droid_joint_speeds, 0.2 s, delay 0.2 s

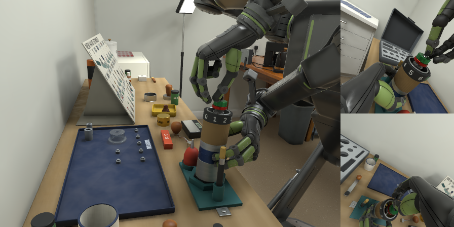R joints 105 4 -95 84 69 -99 107, 525 24 204, 2 0 -100, 87 -50 2, 3, tips 17 43 122, 24 59 126, 7 62 127, -10 41 64, -21 40 58. L joints 90 -1 -128 103 31 -110 -143, 516 24 78, 90 -23 -37, -25 -97 0, 47, tips 14 -16 124, 23 -77 125, 6 -78 125, -10 -43 56, -22 -42 50. Torso joints 367. Base. Camera 859 405 350, -49 -80 -35, -86 51 3

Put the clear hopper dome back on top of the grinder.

[0.07, 0.00, 0.07, -0.01, 0.05, -0.07, -0.04, 0.86, 0.003, 0.020, -0.004, 0.000, 0.000, 0.000, 0.000, 0.000, 0.000, 0.000, 0.000, 0.000, -0.001, -0.005, 0.003, 0.00, 0.00, 0.00, 0.01, 0.00, -0.01, 0.01, 0.66, 0.000, 0.000, 0.000, 0.000, 0.000, 0.000, 0.000, 0.000, 0.000, 0.000, 0.000, 0.000, 0.000, 0.000, 0.000, 0.000, 0.000, 0.000, 0.00]
